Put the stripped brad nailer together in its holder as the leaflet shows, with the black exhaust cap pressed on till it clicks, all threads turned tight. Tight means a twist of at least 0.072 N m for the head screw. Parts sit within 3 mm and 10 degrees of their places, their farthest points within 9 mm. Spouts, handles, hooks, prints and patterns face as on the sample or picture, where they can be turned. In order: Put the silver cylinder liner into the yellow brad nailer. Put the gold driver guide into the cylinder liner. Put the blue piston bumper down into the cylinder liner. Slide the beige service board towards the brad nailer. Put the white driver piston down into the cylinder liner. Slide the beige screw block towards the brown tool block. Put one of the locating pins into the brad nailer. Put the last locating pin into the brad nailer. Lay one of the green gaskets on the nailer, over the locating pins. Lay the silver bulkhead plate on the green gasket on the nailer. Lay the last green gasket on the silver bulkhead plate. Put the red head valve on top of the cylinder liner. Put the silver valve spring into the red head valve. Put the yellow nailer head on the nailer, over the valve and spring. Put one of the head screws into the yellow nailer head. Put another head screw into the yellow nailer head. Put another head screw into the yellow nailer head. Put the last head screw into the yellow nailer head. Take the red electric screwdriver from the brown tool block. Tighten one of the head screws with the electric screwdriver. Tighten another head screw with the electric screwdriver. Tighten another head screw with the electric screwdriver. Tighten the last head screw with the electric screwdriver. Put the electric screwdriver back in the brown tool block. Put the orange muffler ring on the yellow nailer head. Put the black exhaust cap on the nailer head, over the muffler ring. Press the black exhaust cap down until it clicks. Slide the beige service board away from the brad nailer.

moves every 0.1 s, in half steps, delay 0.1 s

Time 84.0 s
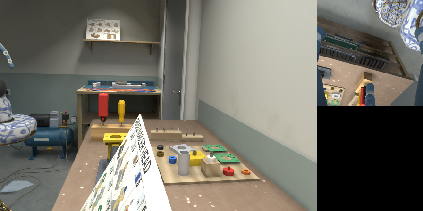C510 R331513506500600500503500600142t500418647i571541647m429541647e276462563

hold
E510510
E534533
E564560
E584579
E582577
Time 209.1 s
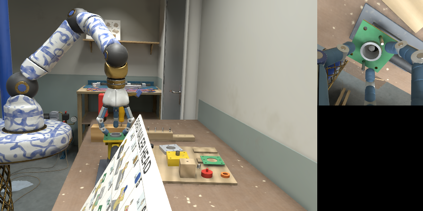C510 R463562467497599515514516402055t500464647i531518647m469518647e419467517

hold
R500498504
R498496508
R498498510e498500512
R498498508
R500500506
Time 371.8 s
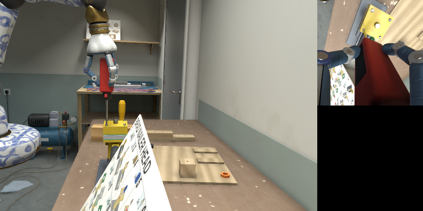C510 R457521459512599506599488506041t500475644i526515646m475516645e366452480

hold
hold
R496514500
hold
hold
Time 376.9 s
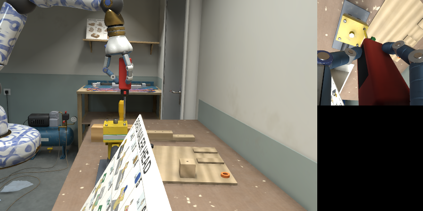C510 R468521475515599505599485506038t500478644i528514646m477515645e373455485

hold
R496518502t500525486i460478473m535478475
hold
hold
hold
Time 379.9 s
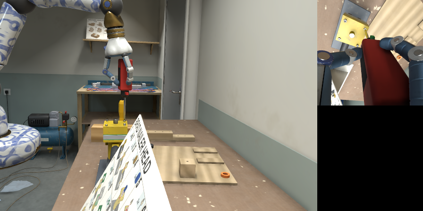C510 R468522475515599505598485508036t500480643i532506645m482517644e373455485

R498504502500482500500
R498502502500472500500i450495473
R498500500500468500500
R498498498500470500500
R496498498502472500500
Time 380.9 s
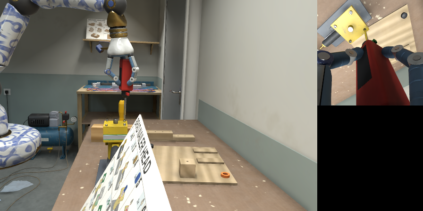C510 R469522475510599511583486554035t500480643i521518645m471505644e376456483

Ri466478475m542490475
Rt500521488i469475476m544492475
Ri469474475m545492474
R494500500i469473475m545493474
hold
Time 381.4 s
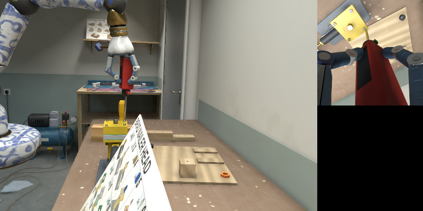C510 R469521475510599512581485556035t500481643i522517645m472506645e377456483

R490494500500502500500m544492474
R480484497500506500500
R468480497500522500500i461479473m541489474
R456482496500544498500
R448488496500558498500i457483471m537485475
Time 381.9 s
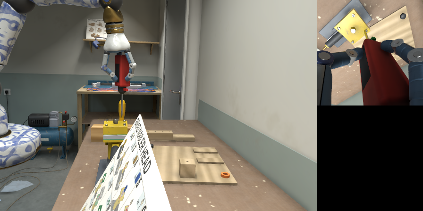C510 R465518474511599511587485547035t500481643i530510646m479514644e373455482

R444490496500562500500
R450496496500552500500
R460506496500534500500t500520489i455485471m535484476
R470508499500518500500
hold
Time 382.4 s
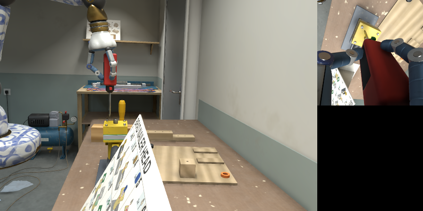C510 R454518473516599505598484507035t500481643i530510646m479514644e359450480

hold
hold
R492504500502500500500i454485470m536484475
R488508497504500500500
R490508498504500498500
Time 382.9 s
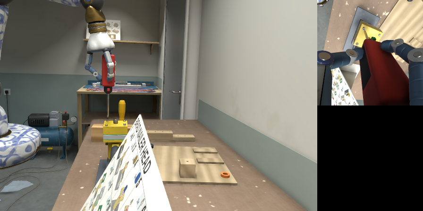C510 R453520473515599506599484506035t500481643i529511646m478513644e357449479

R494506498
R496504500
R496504500t500519490i454485469m537484475
R496506500
R494510498
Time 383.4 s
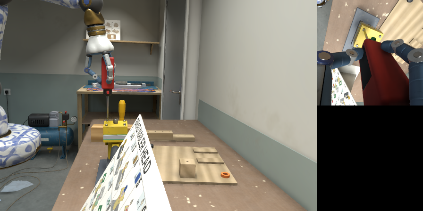C510 R453521473516598507598484506035t500481643i529511646m478513644e357449479

R494514500
R496516500t500518491i455485471
hold
R498516502t500521488i459481473m533480477
R496516502
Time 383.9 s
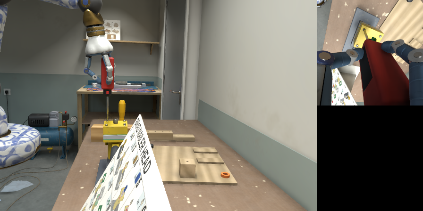C510 R453521473517598507598483505035t500481642i529512646m478513644e357449479

hold
hold
R498516502
hold
R498516502
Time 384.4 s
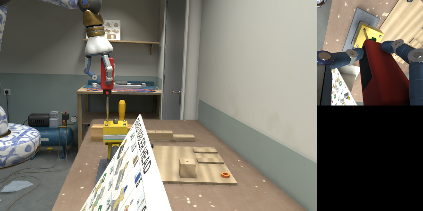C510 R453522473517598507598483505034t500481642i529511646m477512644e357449479

hold
hold
R496516502
hold
R498516502
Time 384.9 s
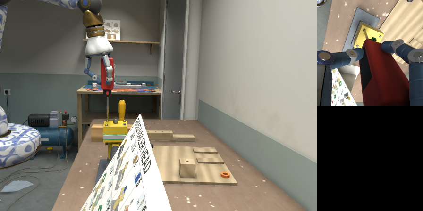C510 R453522473517598507598483506034t500481642i529511646m477512644e357449479

hold
hold
hold
R496516500
hold
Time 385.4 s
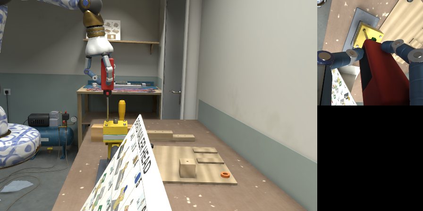C510 R453522473517598507598483506034t500481642i529511646m477512644e357449479

hold
hold
hold
Ri455487473m529476477
Ri453492474m527472477
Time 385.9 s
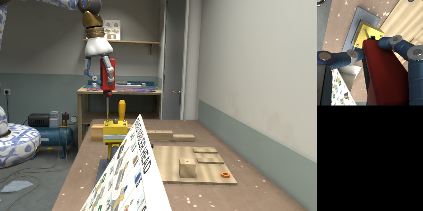C510 R453523472517598507598482507034t500483642i532504645m483518644e357449479

hold
Ri453493474m526471477
Ri452494474m526470477
hold
R496514506i452495474m525469476
hold
Ri451496474m525468476
hold
R496516504t501520489i451497474m525467475
hold
R498514504502504502500i456488474m530477477
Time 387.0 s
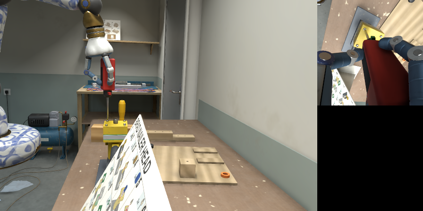C510 R453523472517598507598483508034t500483641i532505645m481517644e357449479

R498510504502494502500
R498504502502482502500
R498502502502472502500
R498500502502468500500
R498498500502468500500
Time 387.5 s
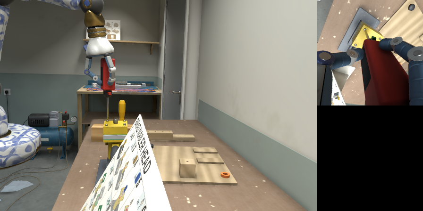C510 R453522472514599509596484523034t500482642i530507645m480514644e358450479

R498498500500470500500t500521488i458485474m532481477
R498496500500470500500
R496496500502470498500
R496494500502474498500i459484474m533482477
R496492500502478500500
